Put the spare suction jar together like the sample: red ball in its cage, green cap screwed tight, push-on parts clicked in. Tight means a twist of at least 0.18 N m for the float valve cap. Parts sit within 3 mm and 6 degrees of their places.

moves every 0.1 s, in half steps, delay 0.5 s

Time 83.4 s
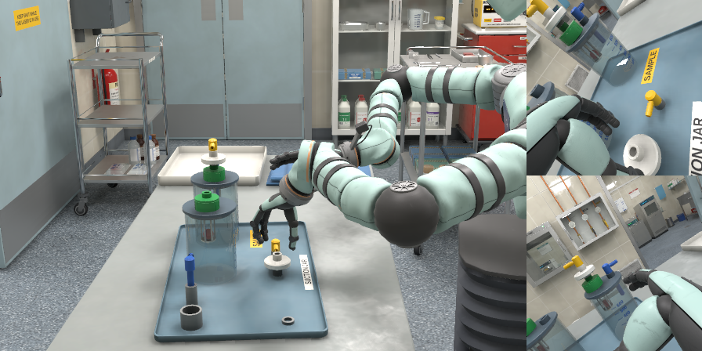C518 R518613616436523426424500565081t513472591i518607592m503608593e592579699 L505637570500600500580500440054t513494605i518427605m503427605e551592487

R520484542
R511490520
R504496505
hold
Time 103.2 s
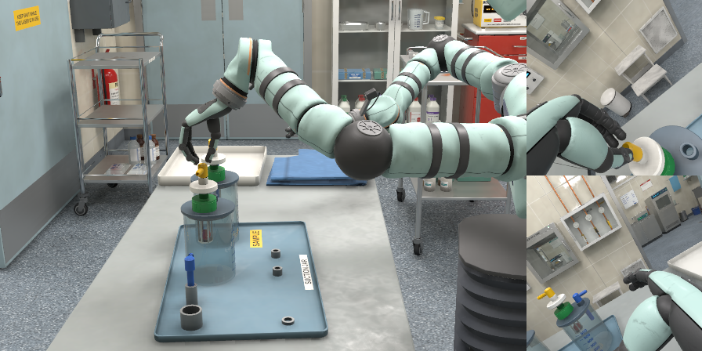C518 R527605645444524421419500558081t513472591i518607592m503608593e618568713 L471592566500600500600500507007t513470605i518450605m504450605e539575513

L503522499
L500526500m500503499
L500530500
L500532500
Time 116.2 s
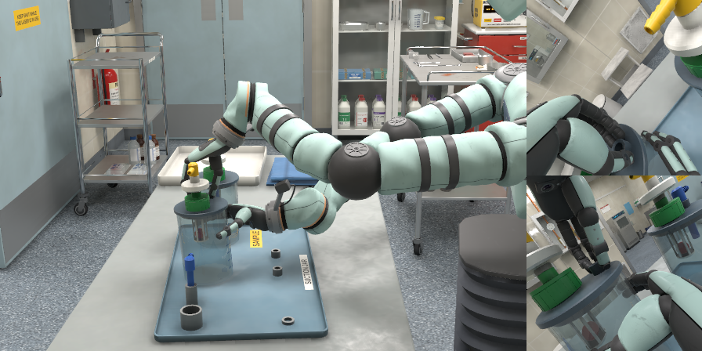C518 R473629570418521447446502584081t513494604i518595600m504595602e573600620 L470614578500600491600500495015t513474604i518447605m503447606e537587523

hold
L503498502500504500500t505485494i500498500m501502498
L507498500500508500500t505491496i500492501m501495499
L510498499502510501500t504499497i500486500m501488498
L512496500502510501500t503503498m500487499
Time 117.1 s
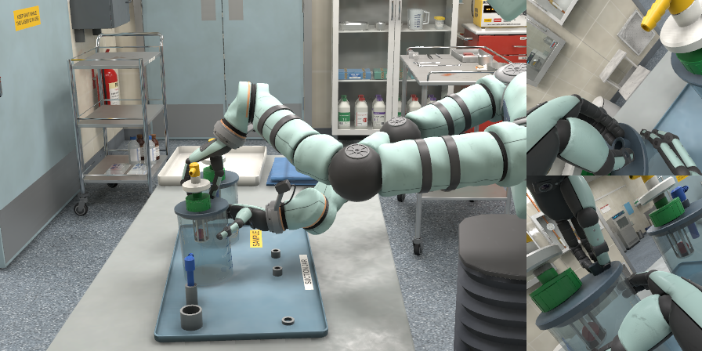C518 R473629570418521447446502584081t511494604i519595601m505595602e573600620 L471614578500600492600500490018t516471603i518440606m504442604e538587521

R502496504 L502474501t497506501
L502450501m500501500
Rt502523502i499484504 L503424502
L504406500
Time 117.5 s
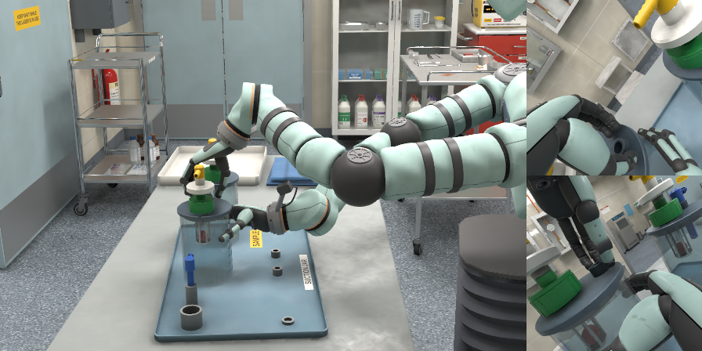C518 R473630570417521448447501585081t510493603i519594601m505594602e573600619 L472614577499600492599500485037t516482603i518433605m503432605e538588518

L503398490505500507500
Rt503524501m499490501 L501402478511498518500
R504496500 L497438454518496533500
L492478430524492546500
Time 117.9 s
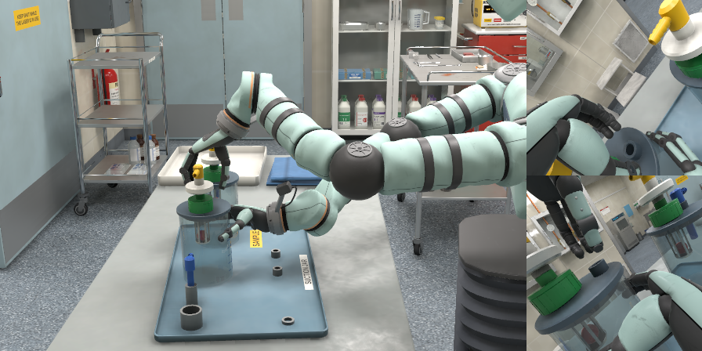C518 R473630570417521448447500585081t511493604i519594601m505594602e573600619 L472607577499600492599500485042t513487604i518433605m503433605e538585519

L488502412520490537500
L486510404509486517500
Rt502522501i498483504m499488502 L480514410499484486500
L477518420493486461500
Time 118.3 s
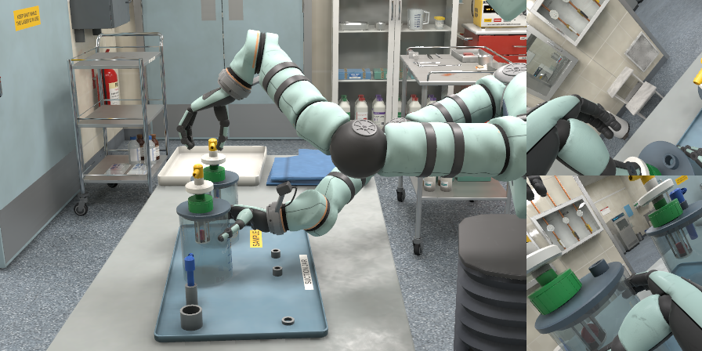C518 R473630570417521448447500585081t512493604i518594601m504594602e573600619 L472587574489599498599510487042t513488604i518433605m503433605e538576517

L481544441493490457500
L490574462493494464500
L497592477496496479500
L502598489498498492500
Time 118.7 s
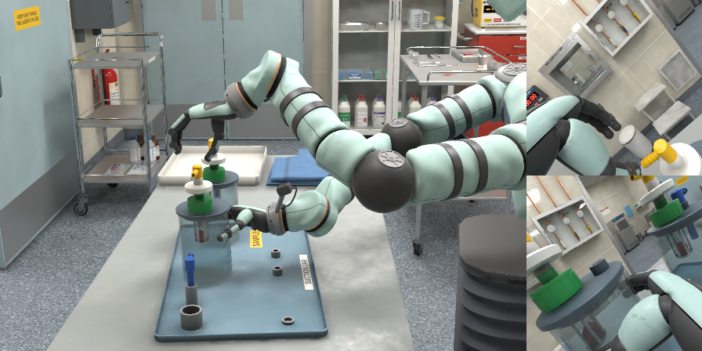C518 R473630569417521448447500585081t512494604i518595600m504595602e574600619 L468588554470595506595530497042t513488604i518433605m503433605e544582497

L504596498
L503590502
L502570504
L503546502
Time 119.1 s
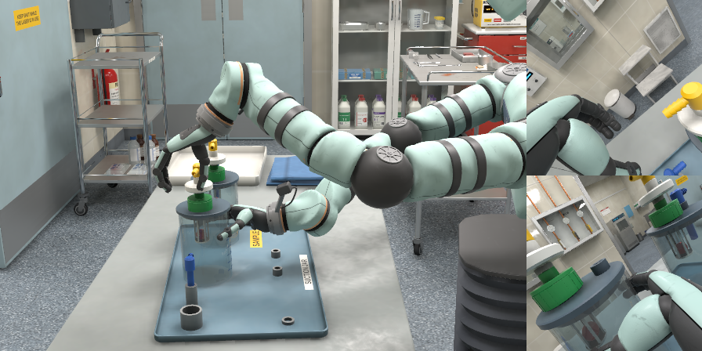C518 R473630570417521448447500585081t513494604i517595600m503595602e574600619 L465603542499600500600501504042t513488604i518433605m503433605e544583498

L503522502
hold
hold
hold
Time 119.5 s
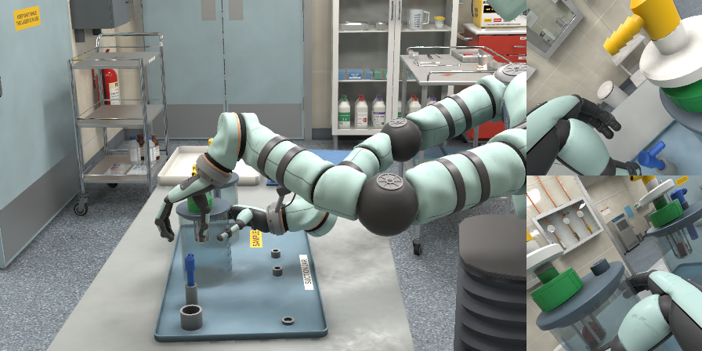C518 R473630570417521448447500585081t513494604i517595600m503595602e574600619 L465622541500600500600500504042t513488604i518433605m503433605e545591496

hold
R505496503t501516502i500487504m500491502 L504510500500498500500t500497500i500503500m500502500
R507496504t500505501i500496502m500497501 L505522499t500495500i500505500m500505500
Rt500499500i500501500m500501500 L505524499500498500500i500505500
Ri500502499m500502499 L504520500t500495500i500505500m500505500
Rt501500500i500502498m500502498 L503510502t500496500i500505500m500504500
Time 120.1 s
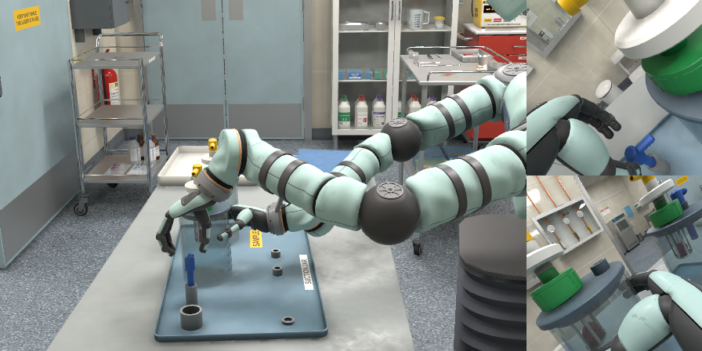C518 R473630570417521448447500585081t513494604i517595600m503595602e574600619 L465627541500600500600500504042t513488604i518433605m503433605e546595496

Rt501499500i500503497m500503497 Lt500496500i500505500m500504500
Rt501496499i500506495m500506496 Lt500496500i500505500m500504500
R507494504t501487494i500511492m500511492 Lt500496500i500505500m500504500
Rt501481488i500510493m500512492 Lt500496500i500505500m500504500
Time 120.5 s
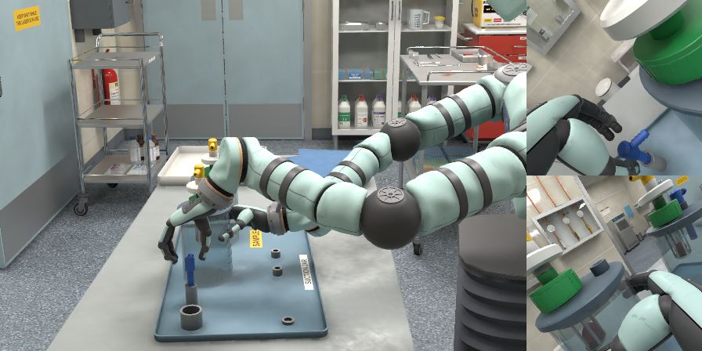C518 R473630570417521448447500585081t512492603i518596600m504595602e573600620 L465631541500600500600500505034t513484604i518437605m503437605e547597495

R509494505t500484489i500507495 Lt500496500i500506500m500504500
R520492514t499491493m500504497 Lt499496500i500506500m500504500
R532490521t500497497i500502499m500499500 L504492500t499496500i500506500m500504500
R539486525m500497502 L503474502t499500500i500501500m500505500
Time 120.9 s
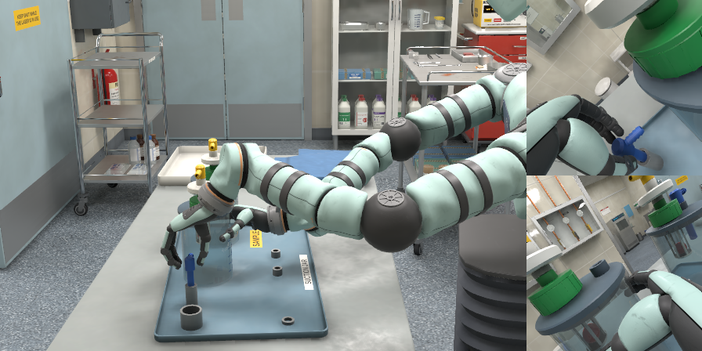C518 R473630570417521448447500585081t512488603i518600596m504600598e573600620 L465633541500600500600500505023t513479605i518444605m503443605e547597496

R542484524i500499501 L503448502m500505500
R543482525500496500500i500497502 L503422502i500500499m500505500
R545476526500494500500i500497502 L502404501t501493499i500505499m500500499
R544470528500490500500 L502392501t501487497i500508498m500500499
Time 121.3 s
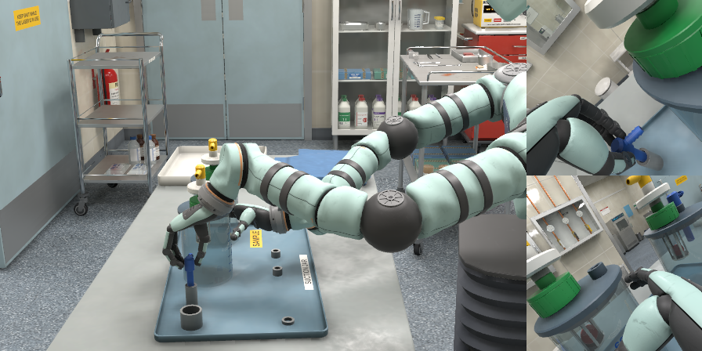C518 R475629571417521448447500585081t513472592i518609590m504610592e572600624 L465633541500600500600500505015t513476605i518449606m503447605e547597496

R541468529499488502500 L503390502t501488497
R537472524499490502500 L503392502m501502499
R530478520500492500500 L503392502t501490497i499508497m501504498
R519486511 L505392507
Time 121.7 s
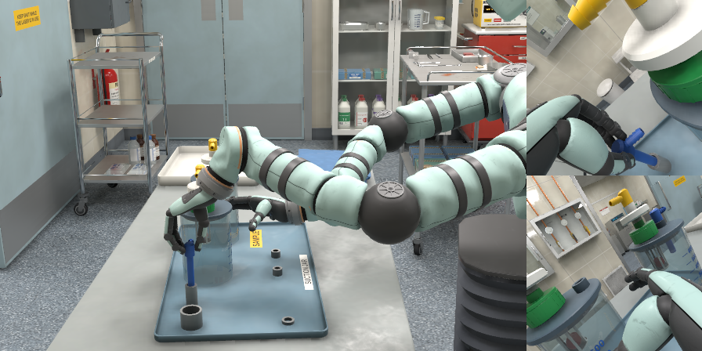C518 R483627576418521447446500584081t513471591i518609591m504608593e569599639 L465623541500600500600500505014t512477605i518450606m503451606e546593495

L507394516500502500500
L509406536500506500500m500503499
R502496501 L514422559500508500500
L518442580497510501500
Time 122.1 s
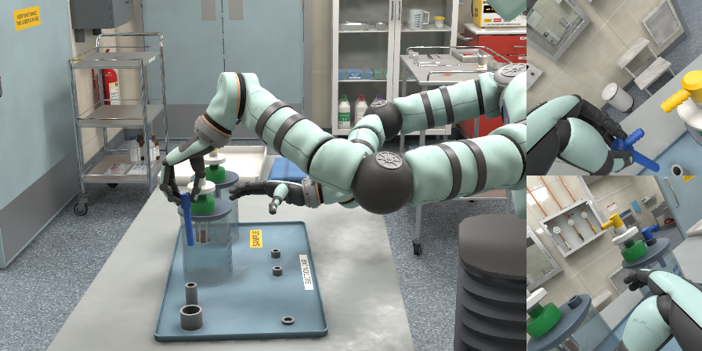C518 R492621582422521442440501580081t513471591i518607592m504607593e569597653 L465600541500600500600500505011t512474605i518451606m503449605e543582498

L521456595499514502500
L522464601500516500500
L521474595500514500500t502489497
L519516576500512500500
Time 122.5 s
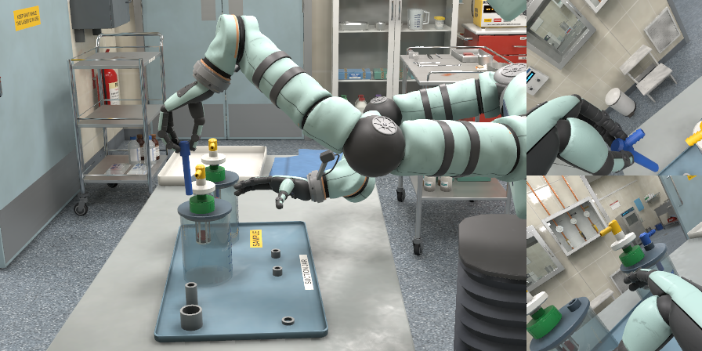C518 R494619583423521440439501579081t513471591i518607592m504607593e570596656 L466578545501600501600499503011t512474605i518452606m504450605e541570506

L514560552502508501500
L507584525502504501500
L503590506t502488497i499509497m500504499
L504574500t502489497i499508497m500503499
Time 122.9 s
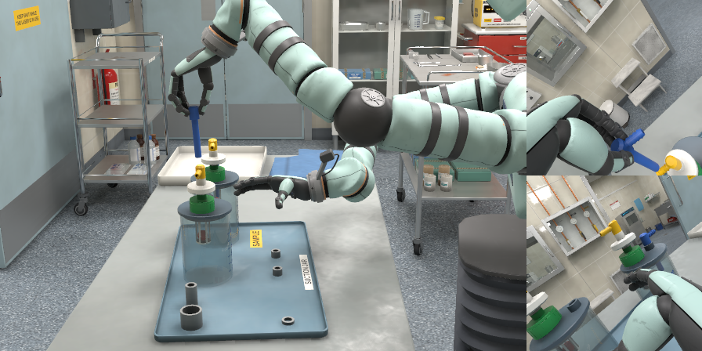C518 R494619583423521440439501579081t513471591i518607592m504607593e570596656 L469568564501600500600499493011t512474605i518452606m504450605e539563520

L504548500
L504522500t502490497
hold
hold
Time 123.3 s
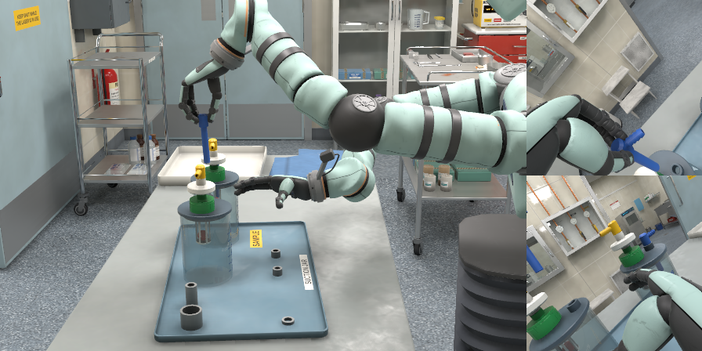C518 R494619583423521440439501579081t513471591i518607592m504607593e570596655 L471579576500600500599499487011t512474605i518452606m504450605e538569524

hold
hold
hold
hold
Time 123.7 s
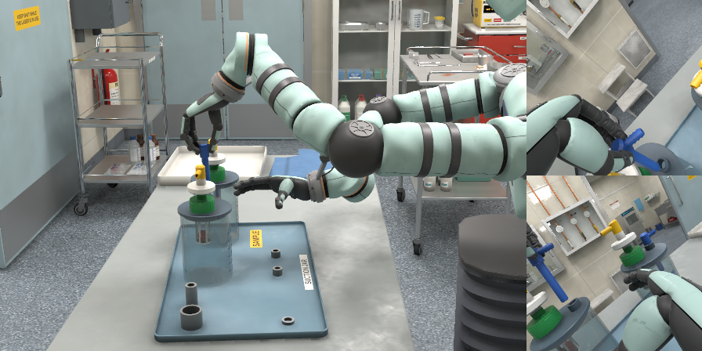C518 R494619583423521440439501579081t513471591i518607592m504607593e570596656 L471591576501600500599499487011t512474605i518452606m504450605e537577520

R503498499
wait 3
L507500504503496506500
L509504505507492511500e503512483
L508502502507494508500e501506487
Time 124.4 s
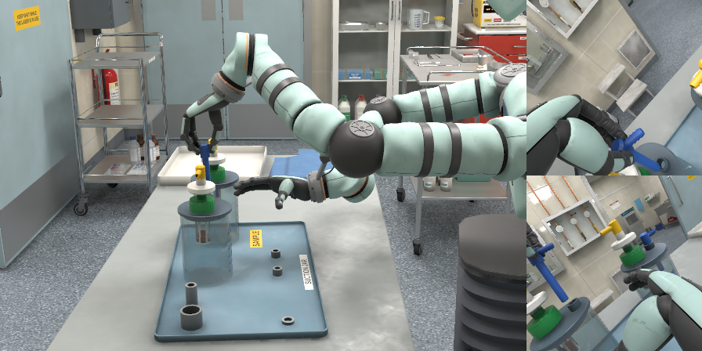C518 R494620583423521440439501579081t513471591i518607592m504607593e570596655 L471591576501600500599499487011t513475605i518452606m504450605e537577520

hold
hold
hold
hold
hold
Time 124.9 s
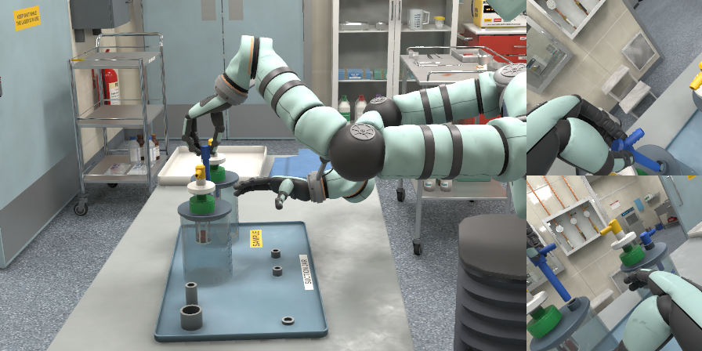C518 R494620583423521440439501579081t513471591i518607592m504607593e570596655 L472592577496600503599504490011t513475605i518452606m504450605e538578518

L503498502500502500500
L503500502
L503504502
L503506502
L503504502
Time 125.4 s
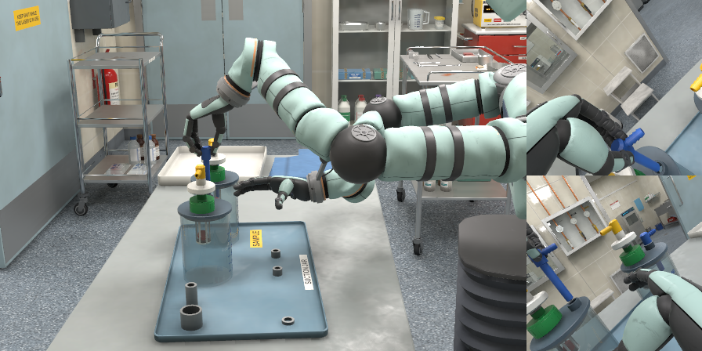C518 R494620583423521440439501579081t513471591i518607592m504607593e570596655 L472592577495600504599505491011t513475605i518452606m504450605e538578517

L504502500
L504500500
hold
hold
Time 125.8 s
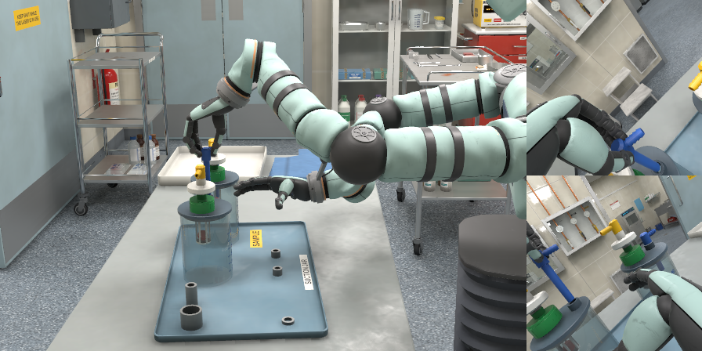C518 R494620583423521440439501579081t513471591i518607592m504607593e570596655 L472593577495600504599505490011t513475605i518452606m504450605e538579517

L503514502
L502532501
L503540499
L504540500
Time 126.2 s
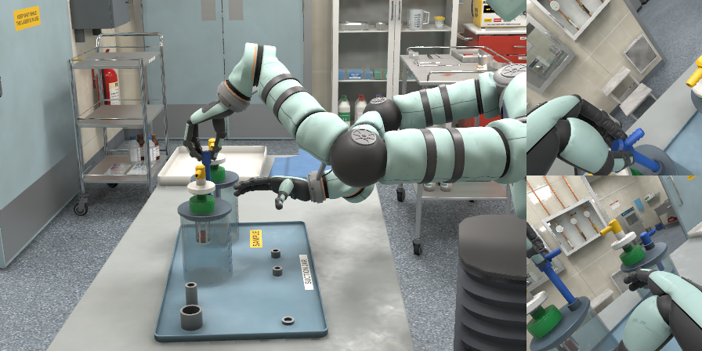C518 R494620583423521440439501579081t513471591i518607592m504607593e570596655 L472594577495600504599505490011t513475605i518452606m504450605e538579516

L504540500
L503536502
L503528502
L504518500
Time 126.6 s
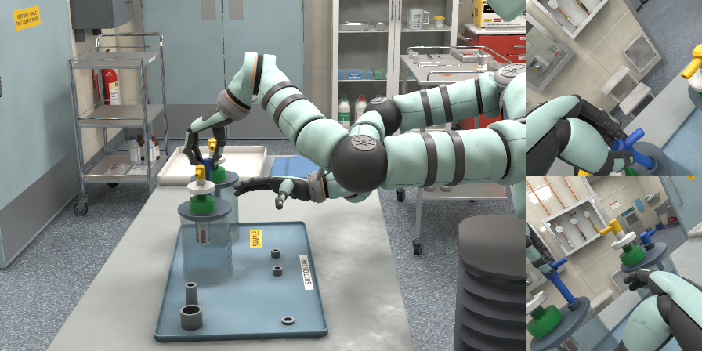C518 R494620583423521440439501579081t513471591i518607592m504607593e570596655 L472599577495600504599505490011t513475605i518452606m504450605e538581516

hold
L502498501
hold
hold
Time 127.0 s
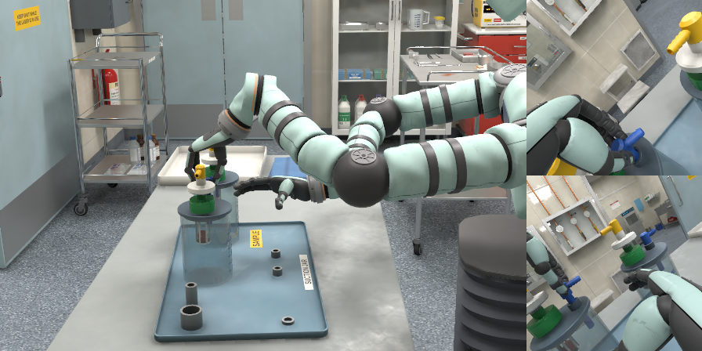C518 R494620582423521440439501579081t513471591i518607592m504607593e570596655 L472609577495600504599505490011t513475605i518452606m504450605e539587514

L503498502500502500500t501492498i499506498m500502499
Lt500497500i500502500m500501500
L504498500t500501500i500499500m500499500
Lt500501500i500499500m500498500
Lt500502500i500498500m500498500
